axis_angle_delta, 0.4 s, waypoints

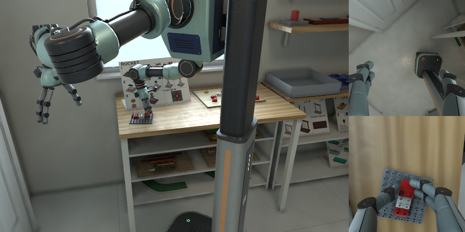R 468 -247 46, -18 -9 -98, -70 71 6, 21, tips 0 -21 146, 12 13 145, -12 22 147. L 369 396 335, 0 0 -100, 0 -100 0, 126, tips 0 75 145, 12 -74 147, -12 -74 147. Base. Camera -362 973 717, 43 -79 -43, -88 -47 -1

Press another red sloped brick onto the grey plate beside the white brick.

right position: 0.1 0.1 -1.0; rotation: 0.05 -1.00 -0.08 0.2; gripper: 0.5; thumb: 0.0 0.9 -0.3; index: 0.0 0.0 0.0; middle: 0.0 -1.3 -0.4
left position: 0.0 0.0 0.0; rotation: 0.95 -0.33 0.00 0.1
base: 0.0 0.0 0.0
